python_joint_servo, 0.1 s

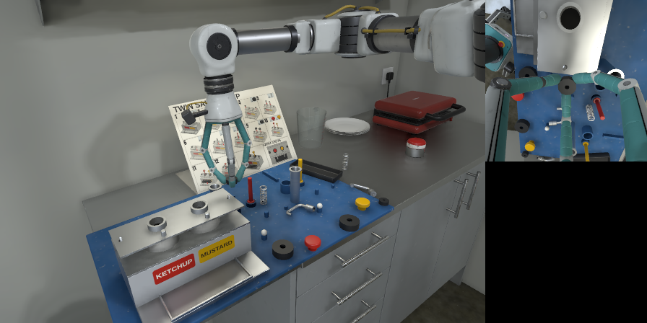R joints 74 82 -74 102 -90 93 -79, 416 -425 179, -4 3 -100, 15 -99 -4, 20, tips 0 -15 199, 14 9 199, -15 9 199. Torso joints 500. Base. Camera 381 203 525, 1 -90 -43, -100 2 -6
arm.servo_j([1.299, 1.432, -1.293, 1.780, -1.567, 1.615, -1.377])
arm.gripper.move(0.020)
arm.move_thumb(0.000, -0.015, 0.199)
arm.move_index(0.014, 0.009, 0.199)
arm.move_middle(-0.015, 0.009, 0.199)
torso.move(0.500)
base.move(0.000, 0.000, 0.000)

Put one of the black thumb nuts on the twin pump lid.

arm.servo_j([1.350, 1.403, -1.340, 1.778, -1.577, 1.634, -1.725])
arm.gripper.move(0.005)
arm.move_thumb(0.000, -0.003, 0.195)
arm.move_index(-0.003, 0.000, 0.192)
arm.move_middle(0.002, -0.002, 0.193)
torso.move(0.498)
